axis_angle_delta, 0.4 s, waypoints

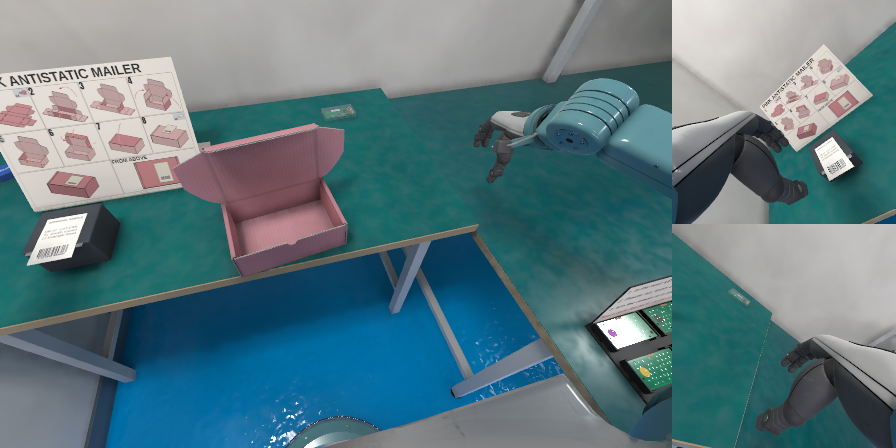R 519 -429 173, 17 -5 -98, 95 -26 18, 76, tips 15 1 124, 21 92 126, 4 92 125. L 492 453 284, 20 4 -98, -97 -12 -20, 58, tips 15 -10 124, 21 -83 125, 4 -83 125. Base. Head -14 52. Camera 145 -19 547, 60 -15 -78, -25 -97 0

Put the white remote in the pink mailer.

right position: 0.0 0.0 0.0; gripper: 7.6; thumb: 0.0 0.0 0.0; index: 0.0 0.0 0.0; middle: 0.0 0.0 0.0
left position: -0.8 7.9 2.6; rotation: -0.52 0.11 0.85 26.0; gripper: 5.8; thumb: 0.0 0.0 0.0; index: 0.0 0.0 0.0; middle: 0.0 0.0 0.0
base: 0.0 0.0 0.0
